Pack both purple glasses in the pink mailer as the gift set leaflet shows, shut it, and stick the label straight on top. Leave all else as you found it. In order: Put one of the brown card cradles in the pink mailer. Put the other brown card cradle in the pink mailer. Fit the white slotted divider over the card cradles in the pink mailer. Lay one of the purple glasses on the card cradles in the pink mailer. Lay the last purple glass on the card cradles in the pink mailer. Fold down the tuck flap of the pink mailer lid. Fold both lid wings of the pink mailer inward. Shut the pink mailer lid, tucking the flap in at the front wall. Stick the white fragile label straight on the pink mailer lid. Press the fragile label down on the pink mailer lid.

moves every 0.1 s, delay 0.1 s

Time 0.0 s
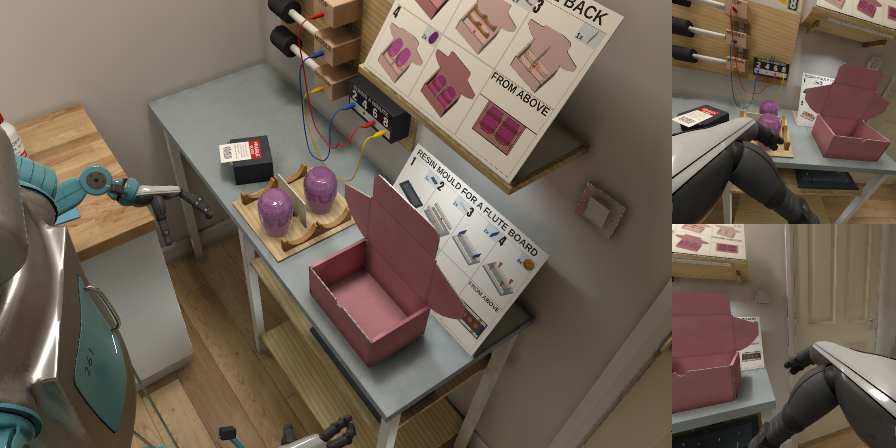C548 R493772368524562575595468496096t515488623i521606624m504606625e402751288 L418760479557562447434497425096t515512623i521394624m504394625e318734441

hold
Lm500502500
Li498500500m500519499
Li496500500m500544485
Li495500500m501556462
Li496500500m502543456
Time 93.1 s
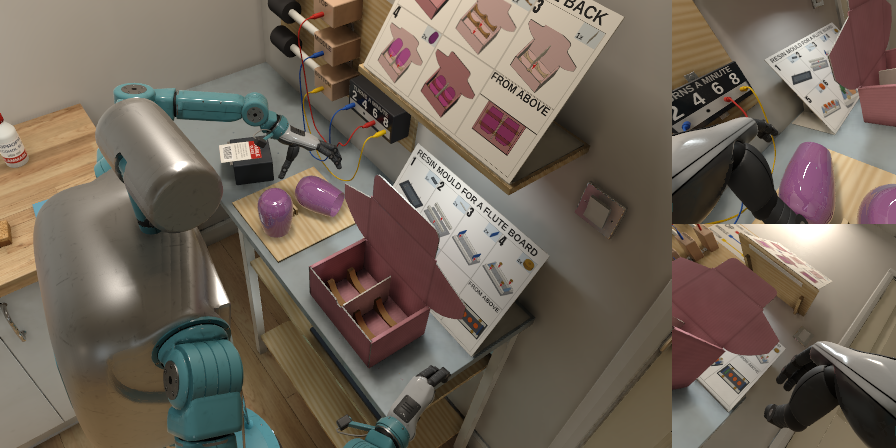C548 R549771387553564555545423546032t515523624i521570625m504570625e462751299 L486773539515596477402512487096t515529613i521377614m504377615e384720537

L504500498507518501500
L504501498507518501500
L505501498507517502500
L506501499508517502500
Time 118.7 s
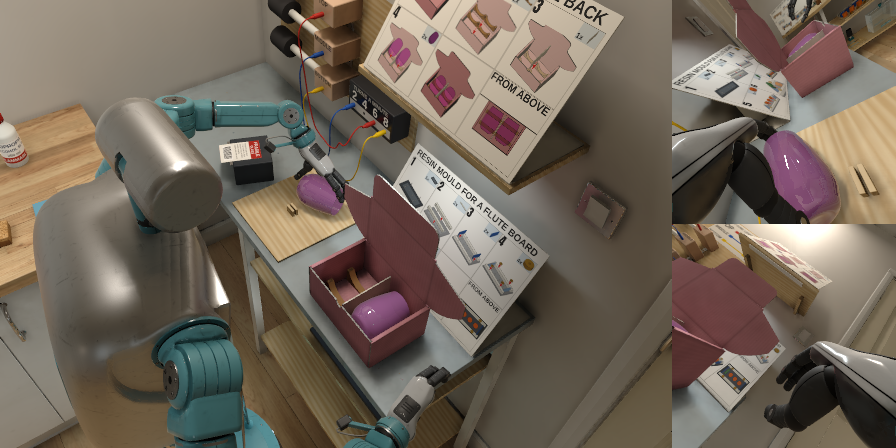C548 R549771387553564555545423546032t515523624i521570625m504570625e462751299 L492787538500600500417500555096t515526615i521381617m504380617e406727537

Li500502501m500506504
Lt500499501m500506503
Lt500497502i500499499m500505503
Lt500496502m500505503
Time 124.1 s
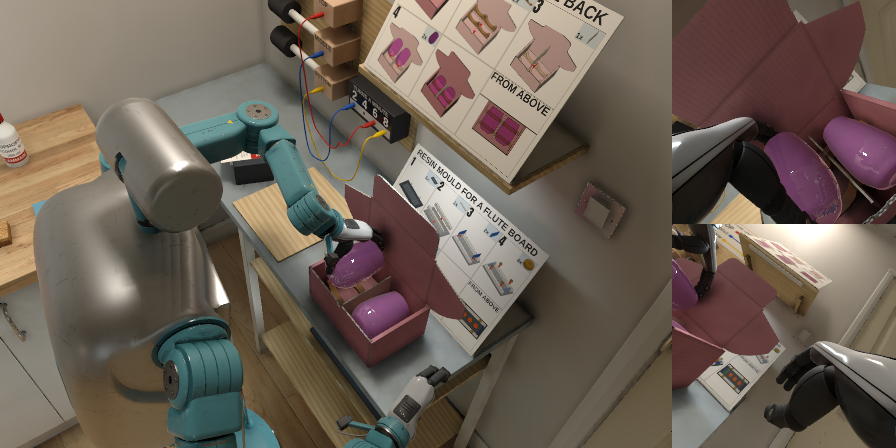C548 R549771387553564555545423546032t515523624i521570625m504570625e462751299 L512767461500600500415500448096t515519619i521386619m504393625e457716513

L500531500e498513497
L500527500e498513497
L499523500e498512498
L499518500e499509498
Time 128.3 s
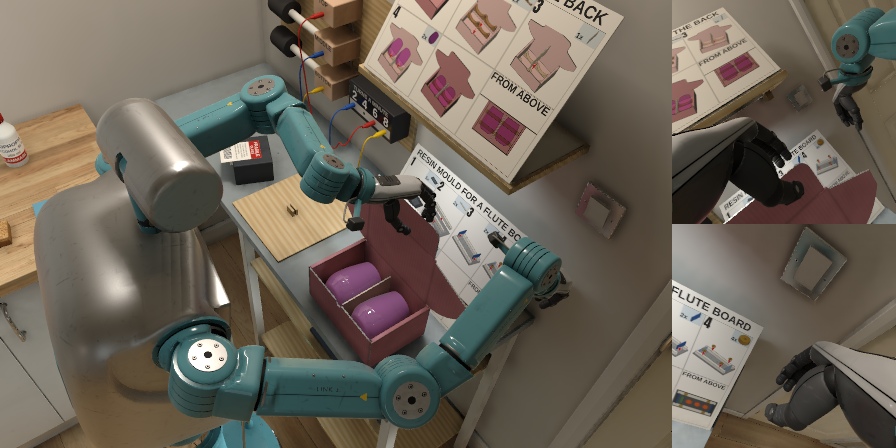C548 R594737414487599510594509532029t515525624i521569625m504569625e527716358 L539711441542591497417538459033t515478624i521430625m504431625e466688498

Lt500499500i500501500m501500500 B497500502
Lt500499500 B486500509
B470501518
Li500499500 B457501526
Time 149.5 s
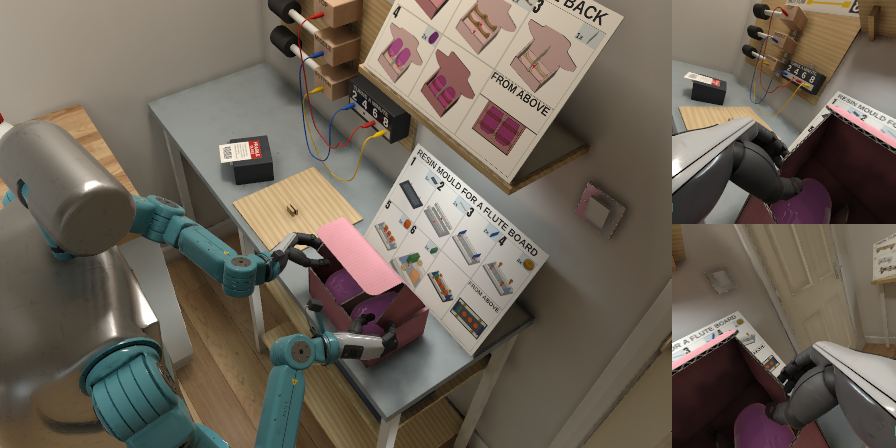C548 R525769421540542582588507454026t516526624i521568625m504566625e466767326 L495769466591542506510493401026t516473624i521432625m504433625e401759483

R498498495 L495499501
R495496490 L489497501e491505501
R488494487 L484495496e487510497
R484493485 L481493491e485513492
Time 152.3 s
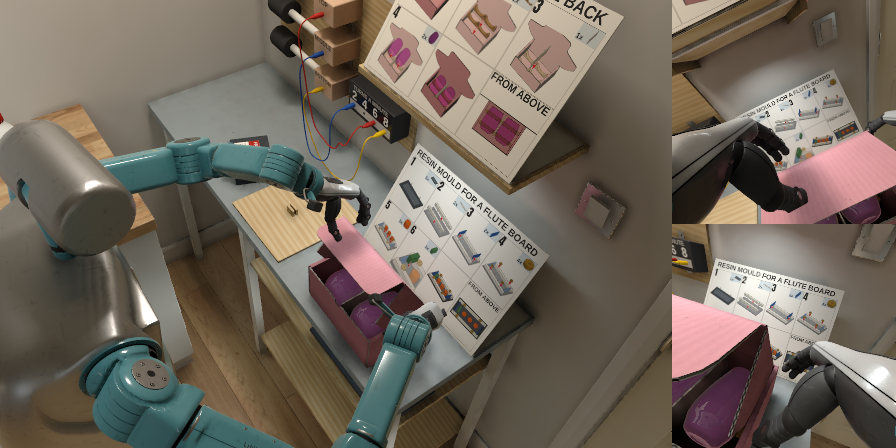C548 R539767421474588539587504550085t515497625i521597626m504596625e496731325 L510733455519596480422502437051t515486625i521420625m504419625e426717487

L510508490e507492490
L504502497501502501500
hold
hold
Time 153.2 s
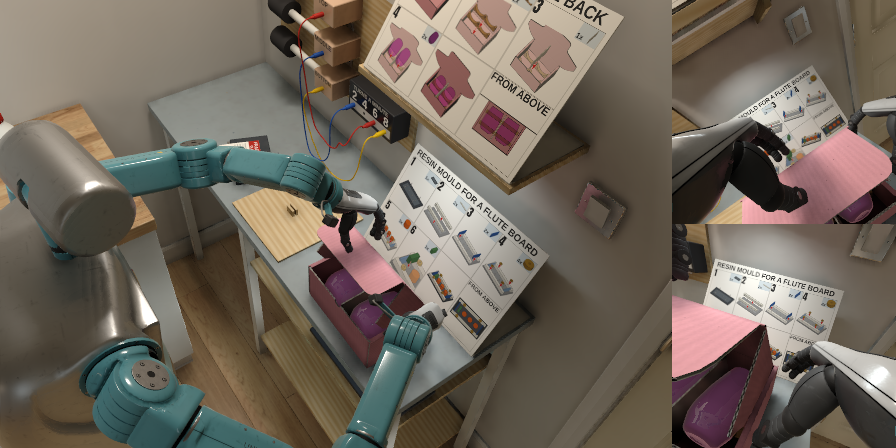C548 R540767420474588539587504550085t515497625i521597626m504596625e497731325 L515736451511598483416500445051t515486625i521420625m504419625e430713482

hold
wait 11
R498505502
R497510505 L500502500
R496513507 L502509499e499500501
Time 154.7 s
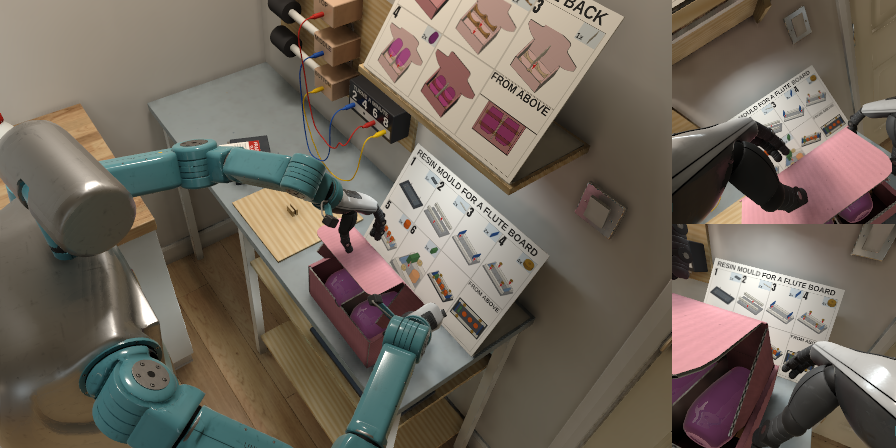C548 R539769421474588539587504550085t515497625i521597626m504596625e496732325 L515737450511598483416500445051t515486625i521420625m504419625e430713482

R496513506 L504516499e499499502
R496513506 L504520499e499503501
R496511506 L503521498500499499500e498509500
R498507504500499499500 L500520496503499495500
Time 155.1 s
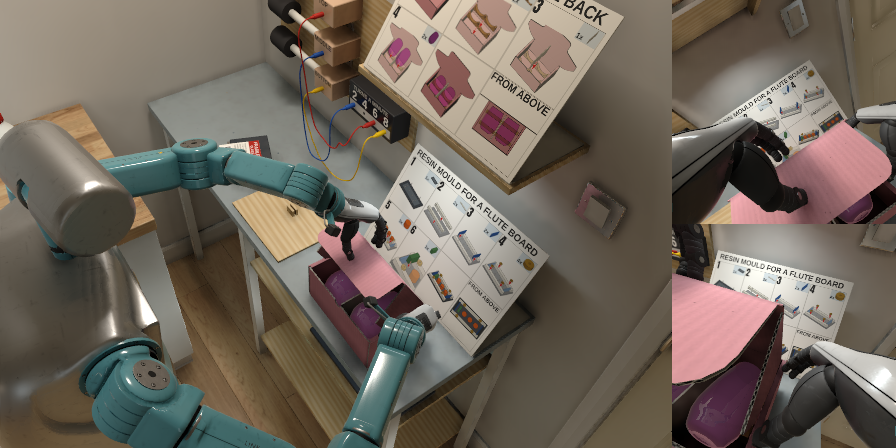C548 R538773423474588539587504550085t515497625i521597626m504596625e496734327 L516742450511598483416500445052t515487625i521420625m504419625e429714482

L495519494506500490500
L491519493508500487500
R500503500500500501500 L488518492510500485500
Ri500500499 L487517492511500484500t501499500
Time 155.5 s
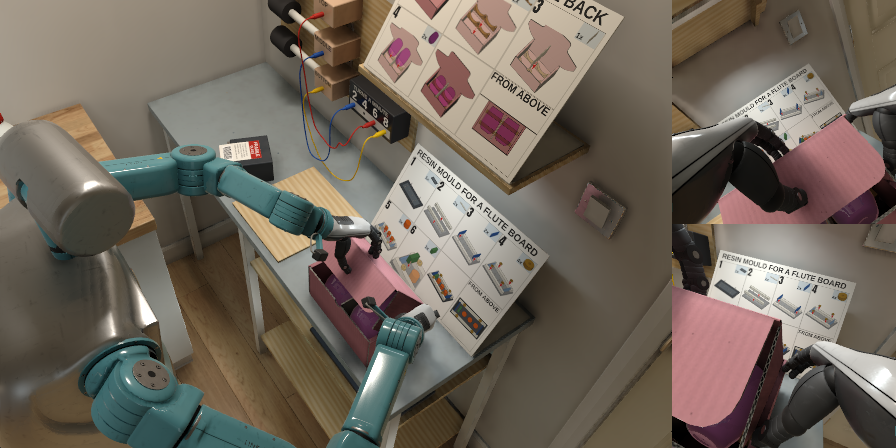C548 R537774424474588539586503550085t516497625i521597626m504596625e496735328 L514751448526596492418517445052t515487625i521420625m504419625e427721484

L488517492511500483500
Rt499500499 L491516494510500483500
L494515496510500484500
R499502500 L496513497511499484500
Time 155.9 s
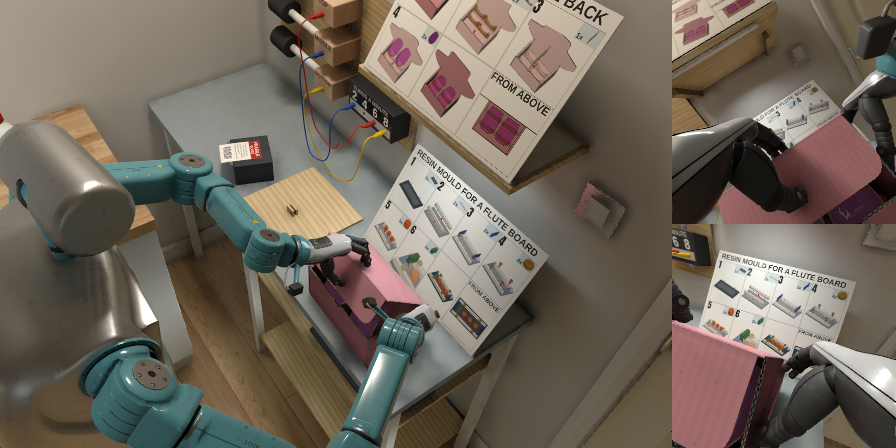C548 R537774424474588539586503550085t516497624i521597625m504596625e496735328 L511757445548587506425545451052t515486624i521420625m504419625e422729487

L497512498511499484500
Ri500499501 L498511499510500485500
L499511499509500487500
Rt499500501 L500507500505500492500m500501500
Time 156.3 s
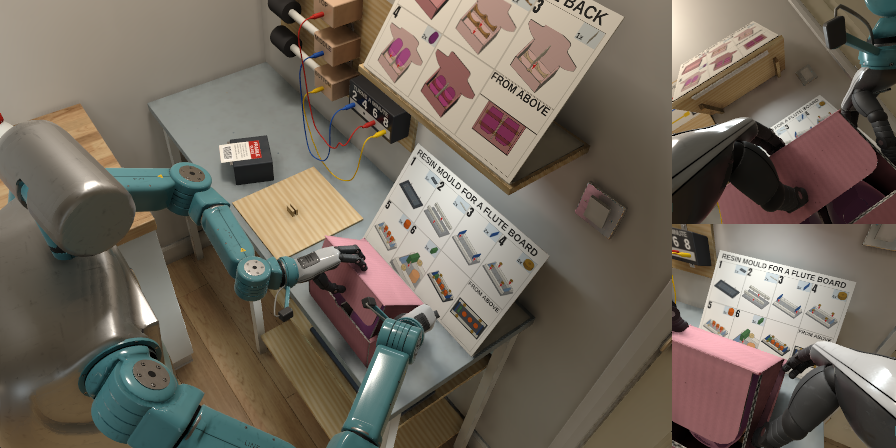C548 R537774424474588539587503550085t515497624i521597625m504596625e496735328 L510760444566573518438566459052t516486624i521420625m504419625e420736485

L500503501
hold
hold
Lt499500500
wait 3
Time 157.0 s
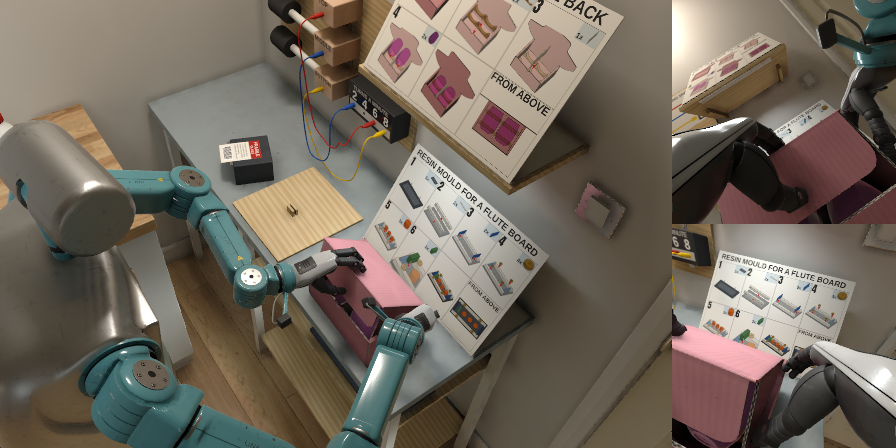C548 R537774424474588539587503550085t515497625i521597625m504596625e496735328 L510761444569570520441570460052t516487624i521420625m504419625e419738484

Rt500500499
L501502501501500499500
Ri501499500 L499507500503500496500
L496513498505500493500
L493515496502500497500
L491513495498500503500t498501499
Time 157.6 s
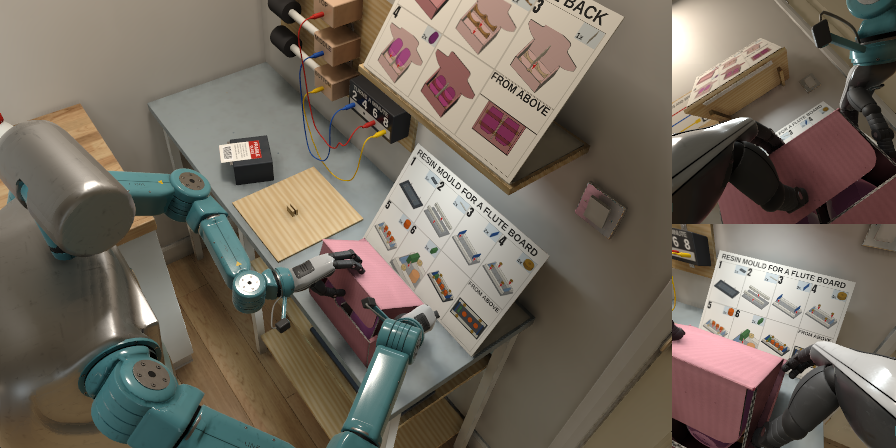C548 R537774424474588540587503550085t515497624i521597625m504596625e496735328 L509764444572565523445575463052t516487624i521420625m504419625e418740484

L491510494494500509500e499500501
Ri500499500 L491507494492500512500t498499499m500503499e500497503
Rt499500501 L492507494491500513500t500499500i500502500
L492510495492500512500t501499501m500504499
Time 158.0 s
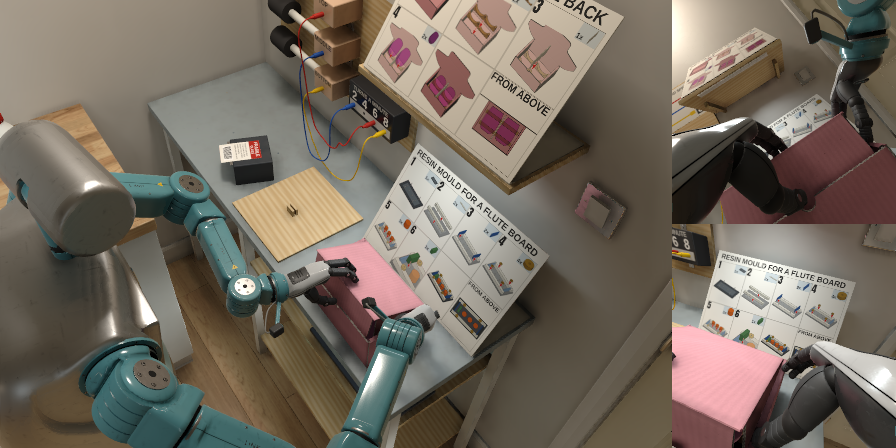C548 R537774424474588540587503550085t515497624i522597625m504596625e496735328 L505768442565574518437566458054t514487624i521419625m504417626e418741484

L494513496495500509500i500501500m500504500
L495515496497500505500m500505500
Ri499499501 L496516497497500503500
L497516497498500503500
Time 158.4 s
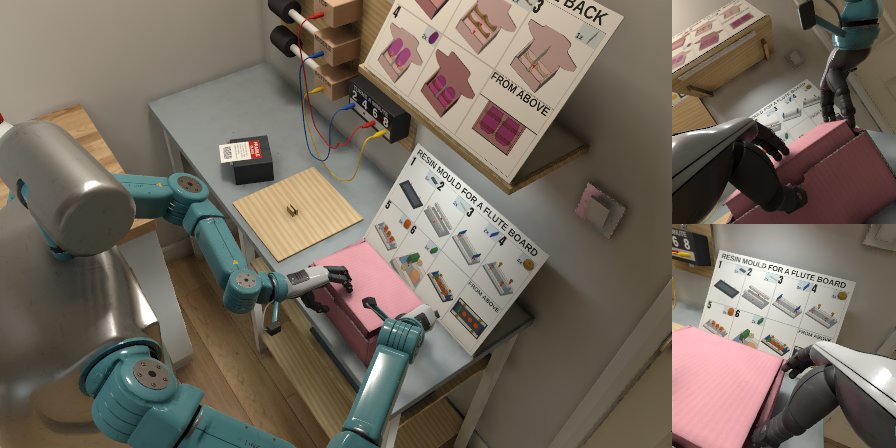C548 R537774424474588539587503550085t515497625i522597625m504596625e496735328 L502774440555583511430553453052t515487624i521420625m504419625e417743483

L498511499499500502500
Rt500499500i499500500 Lm500503499
Rt500503500i500498500m500499500
Rt500508501i500495500m500497500
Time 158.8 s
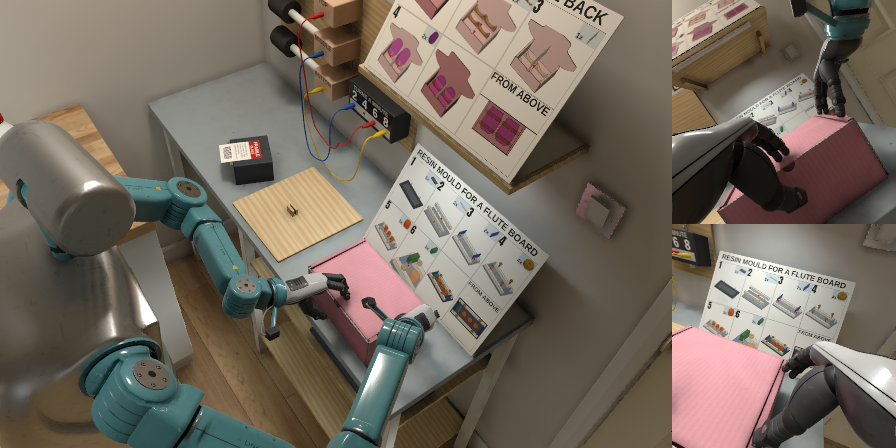C548 R537774424474588540587503550085t515497625i521596626m504596625e496735328 L501778439553584510428551452051t515486625i521420625m504420625e416745483

Rt501511501i500493501m500496500
Rt500509501i500494501m500498500 Lm500501500
Rt500505500i500497500
Rt500502500i500499500m500502500
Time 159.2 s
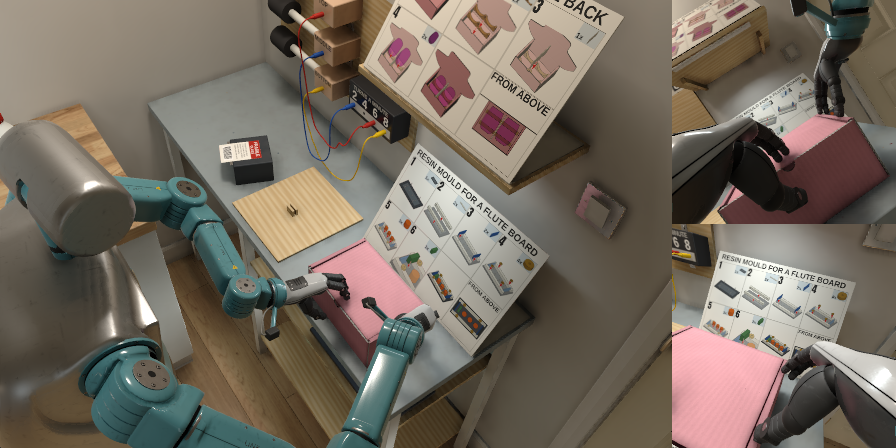C548 R537774424474588539586503550076t515502625i521593626m504593625e496735328 L501778439553584510428551452051t515487625i521420625m504421625e416745483

Rt500499500i500501500
L501499500m500500501
R501495500501499499500t500498500i500502500m500502500 L500491501e503493504
R502486499503497499500t500496499i500504499m500503500 L498480504500501500500t500498500i500502500m500502500e503488509
R505484497507493498500t500494499i500505499m500504500 L489480517500503501500t500493500i500507500m500506500e492488523
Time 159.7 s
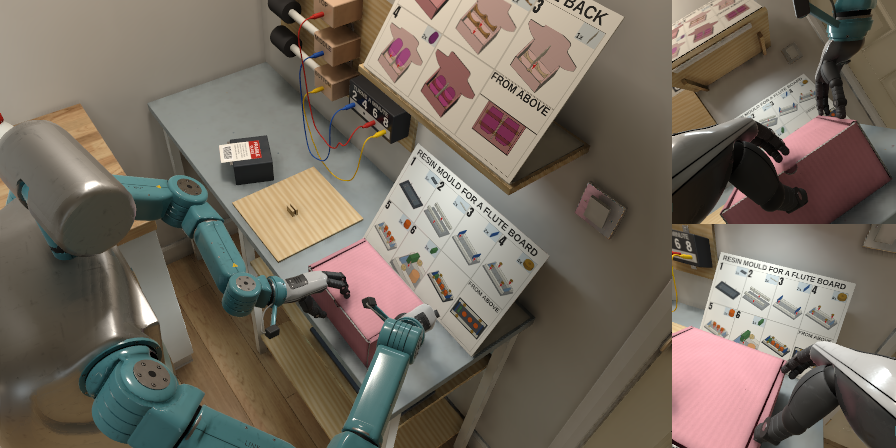C548 R538773424474588540586502551079t515501625i521594626m504596625e496735327 L500776439553584510428550452051t515487625i521420625m504421626e416744483

R508491495511489498500 L479486531501504501500t500489500i500511500e478488537
R510497494513488497500 L474493542502505501500t500495500i500505500m500505500e467488544
R511498494514488496500t500502500i500498500m500498500 L472497545502505501500t500496500i500505500m500505500e460488544
R511498494514488496500t500508500i500492500m500492500 L471500546501505501500i500502500m500501500e456487541
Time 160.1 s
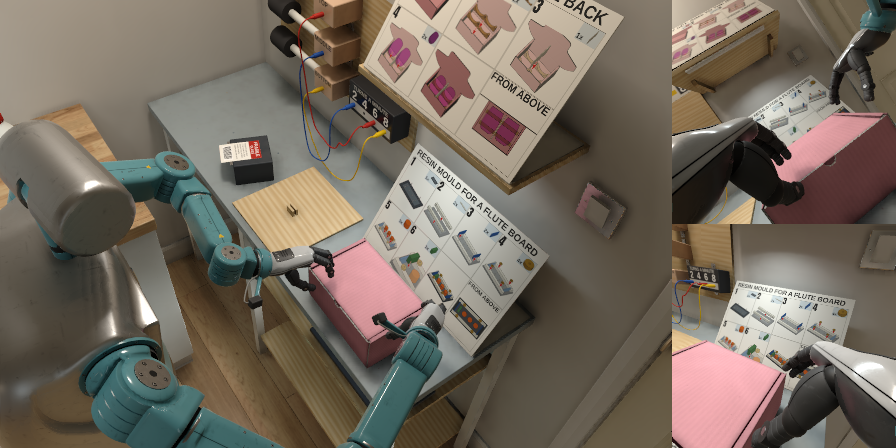C548 R541769422470582549577490563088t515496624i521599625m504599625e495734325 L492770453552585508425550458035t515478625i521429625m504427625e408738497

R511498494513487497500t500512500i500487500m500488500 L471501546501504501500t501491498i500507499m500503499e453485537
R510498495512488497500t500511500i500488500m500488500 L472501547501503501500t500499500i500501500m500501500e451484531
R509498496512489497500t500511500i500488500m500488500 L473501547501502501500t501492498i500505499m500504499e450482527
R505499497508493498500t500511500i500488500m500488500 L473501547501502502500t500502500i500498500m500501500
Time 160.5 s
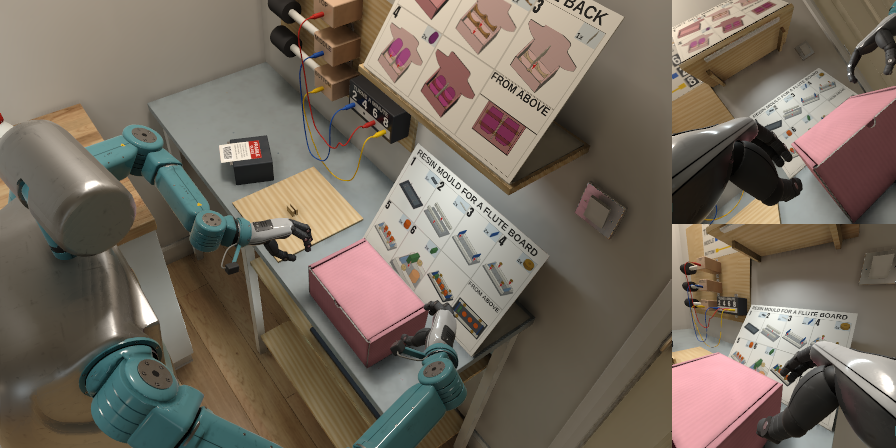C548 R545767420464573558564474572063t515507624i521585625m504586625e493739328 L479770473552585507422550463027t515474624i521433625m504430625e388732513

Rt500510500i500488500m500488500 L473501548t500502500
Rt500510500i500488500m500488500 L472500547500501501500
Rt500509500i500488500m500488500 L472501547500501501500e452479508
Rt500510500i500488500m500488500 L473501547500501501500
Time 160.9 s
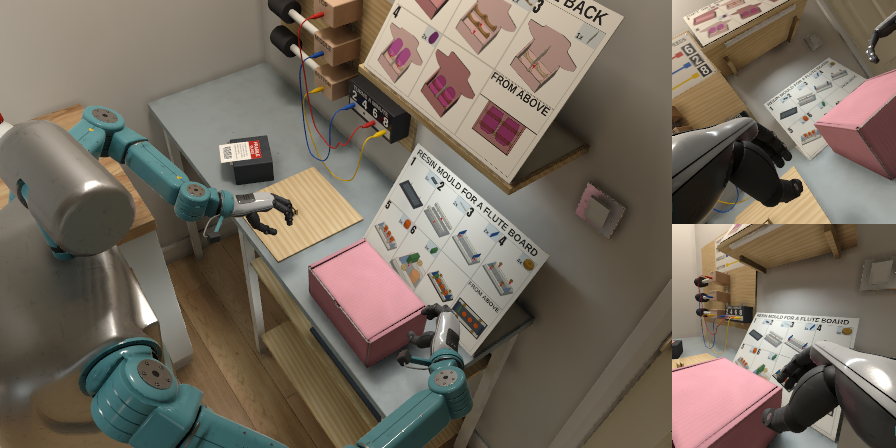C548 R546767420463570560561469573037t515519625i521571625m504572625e493741331 L467770493550586506420549465029t515475624i521431625m504431625e366725520

Rt500510500i500489500m500488500 L474500548500501501500
Rt500511500i500494500m500494500 L473500548501501501500
Rt500503499m500499499 L473500548501501501500
Rt501510497i500492497m500496498 L473500547501502501500
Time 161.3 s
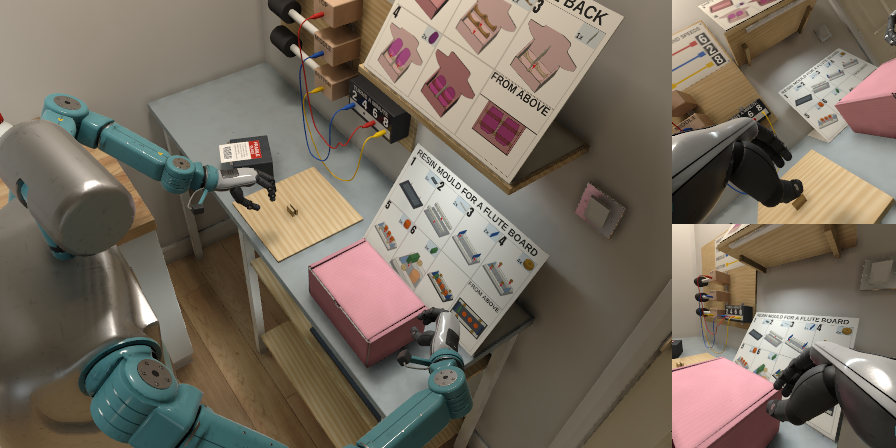C548 R546767420463571560561469573013t515531625i521559626m504560626e493741331 L456771513549587506419548467029t515476624i521431625m504431625e348717521

Rt500503500i500499500m500498500 L473500547
Rt500506499i500496499m500498500 L472501547501501500500
Rt501513495i499492497m501497498 L473501546501502500500
Rt499500501i500502501m500500501 L479501536501502500500
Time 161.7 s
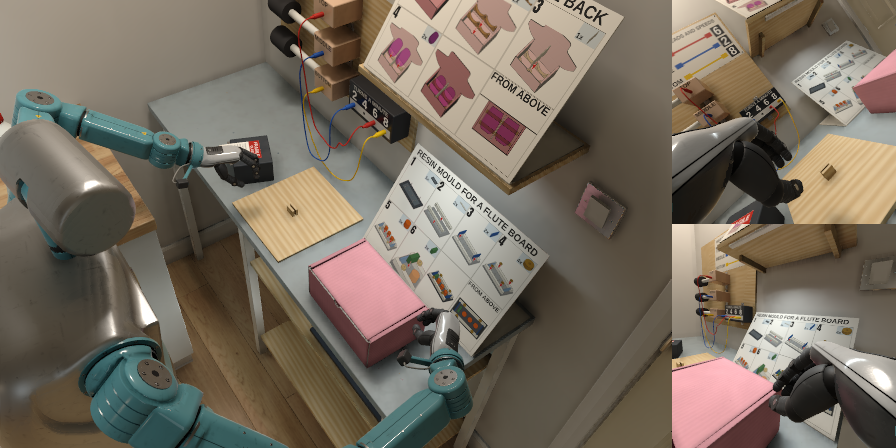C548 R546767420463571560561469573005t516537623i521556625m504558625e493741331 L444771533549587506418548469029t515476624i521431625m504431625e336712518

Rt500504499i500499499m500498499 L486500523501501500500
Rt499493503i501506502m500502502 L490500516
Rt500496502 L491500514501500500500
Rt500495501m500502501 L491501514501501500500
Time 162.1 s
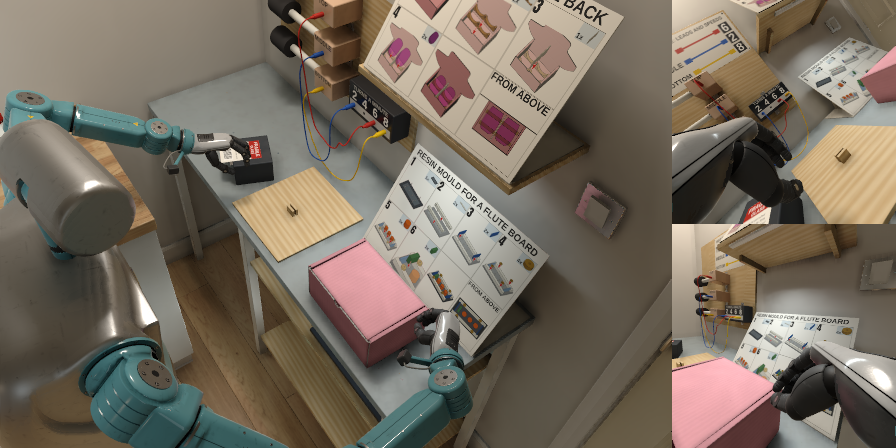C548 R546767420463571560561470573003t515538623i521556625m504557625e493741331 L438771543549587506417548471029t515476624i521431625m504431625e332711516

L491502515501501500500
L487502520501501500500e494509496
L481501529502502499500
L475502536503502499500
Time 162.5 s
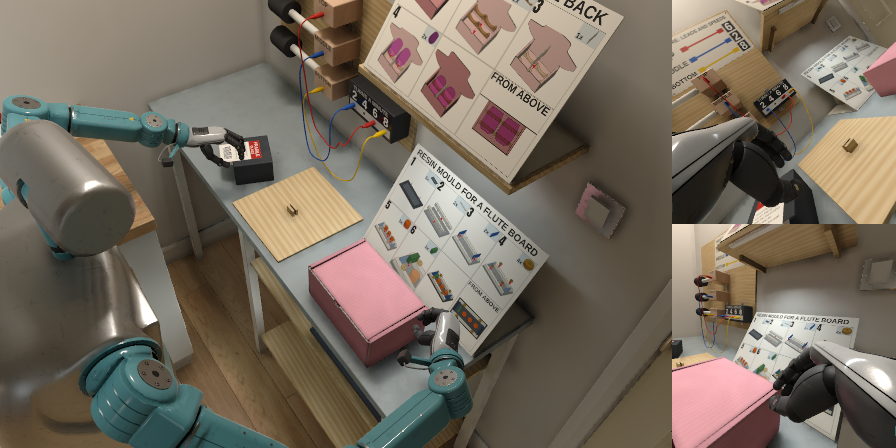C548 R546767420463571560561470573008t515535624i521558626m504558625e493741331 L433771551549587506417548474029t515476624i521431625m504431625e330714515

L472502540504503498500
L472504539505503498500
L476505532504502498500
L483504522503502499500
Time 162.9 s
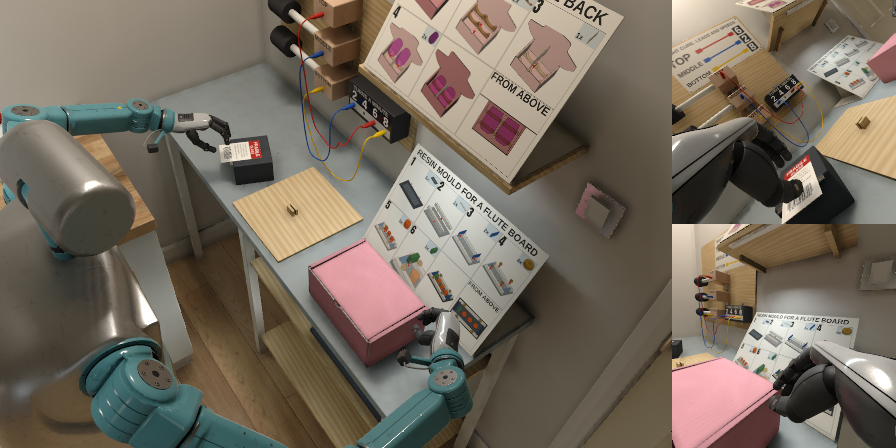C548 R546767420463571560561469573008t515535624i521558626m504558625e493741331 L421773567551585509417552480029t515476624i521431625m504431625e329718514

L492502511
hold
hold
hold
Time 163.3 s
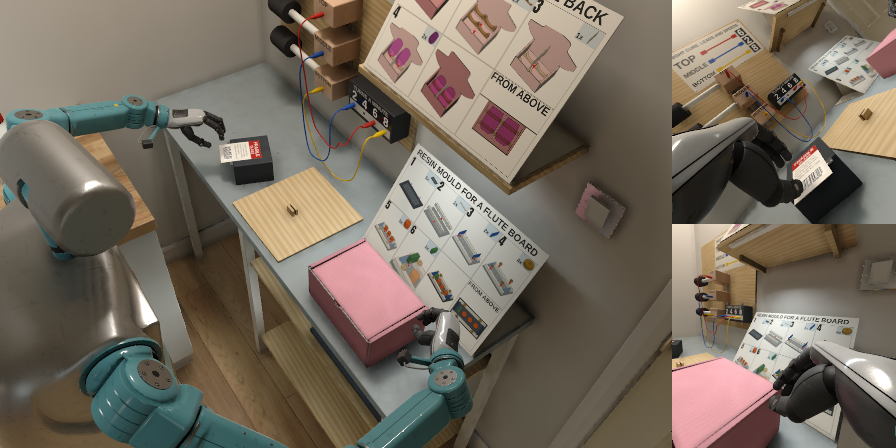C548 R546767420463571560561470573008t515535624i521558626m504558625e493741331 L418773571552585510417553483029t515476624i521431625m504431625e330721514

hold
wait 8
L500507500
L501515499
L502519498
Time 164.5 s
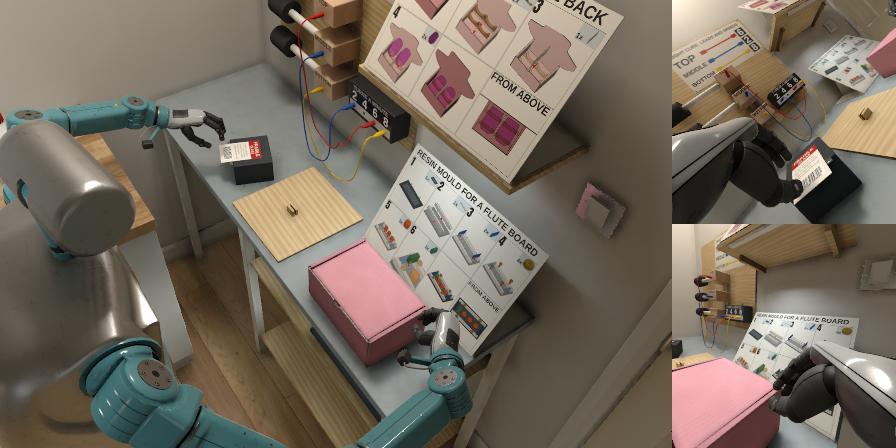C548 R546767420463571560561470573008t515535624i521558626m504558625e493741331 L418774571552585510417553483029t515476624i521431625m504431625e330722514

L501518499
L503515500
L506512501
L508507501
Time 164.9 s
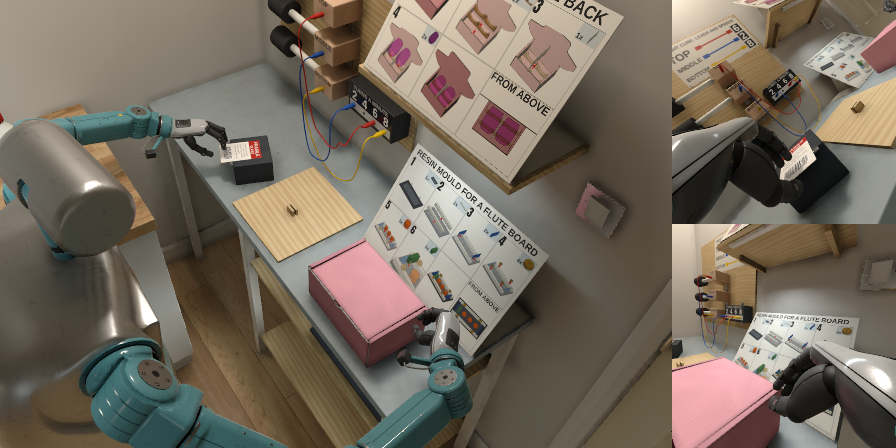C548 R546767420463571560561470573008t515535624i521558626m504558625e493741331 L419781571552585510417553483029t515476624i521431625m504431625e333728513

L508504501501500500500
L505501501
hold
hold
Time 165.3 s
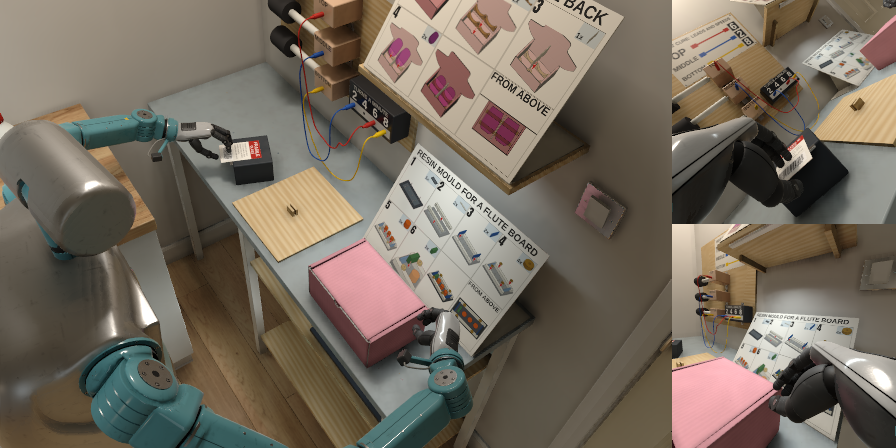C548 R546767420463571560561470573008t515535624i521558626m504558625e493741331 L422784571552585511417553483029t515476624i521431625m504431625e336730513

Lt500498500i500501500m500502500
Lt500496500i500503500m500504500
hold
Lt500497500i500503500m500504500
Lt500497500i500503500m500504500
Li500503500m500504500
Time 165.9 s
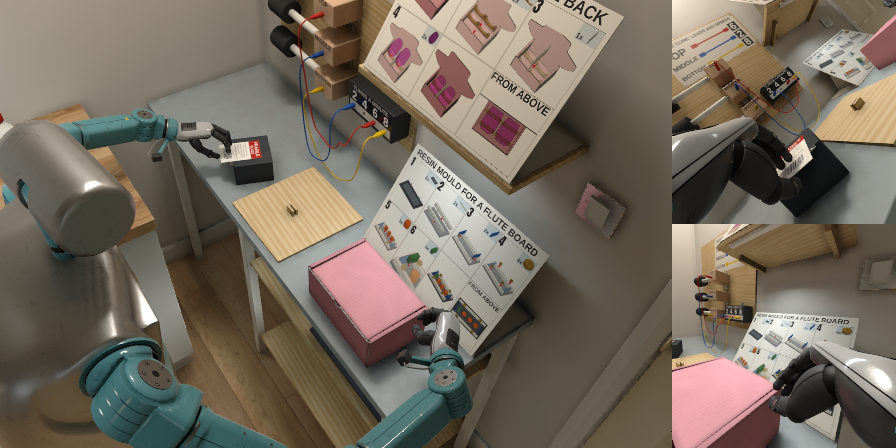C548 R546767420463571560561470573008t515535624i521558626m504558625e493741331 L422784571552585511417553483022t515472624i521434625m504435625e335730513

Lt500497500i500504500m500504500
Lt500497500i500504500m500504500
Li500504500m500504500
Lt499497500i500504500m500504500
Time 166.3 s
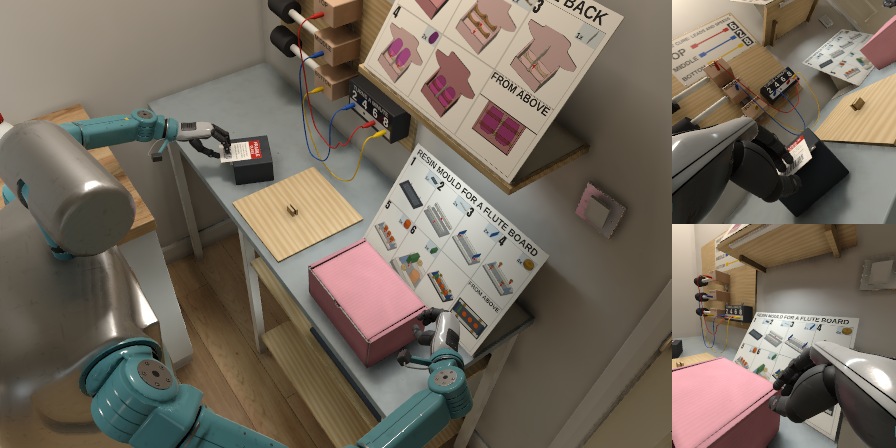C548 R546767420463571560561470573008t515535624i521558626m504558625e493741331 L422784571552585511417553483015t516469624i521438625m504440625e335730513

Lt499497500i500504500m500504500
Li500504500m500499500
Lt500501500i500504500m500499500
Li500504500
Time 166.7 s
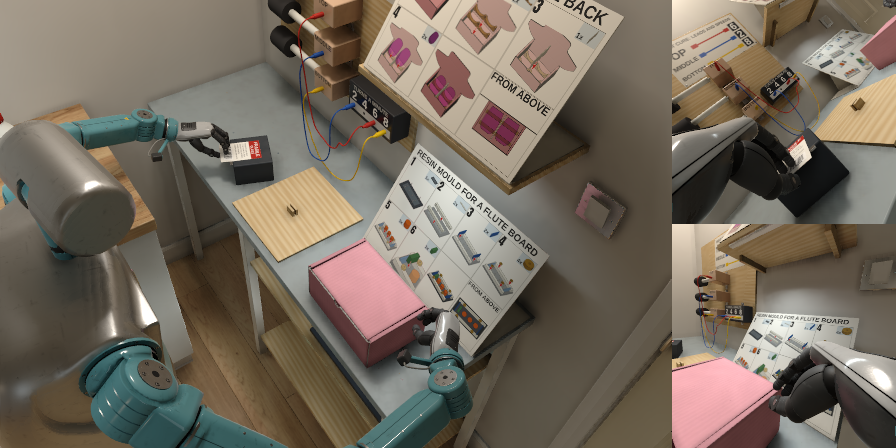C548 R546767420463571560561470573008t515535624i521558626m504558625e493741331 L422784571552585511417553483010t515467624i521443625m504442626e335730513

Li500504500
Lt500496499i500501499m500501499
Lt501492498i500503498m500502499
hold
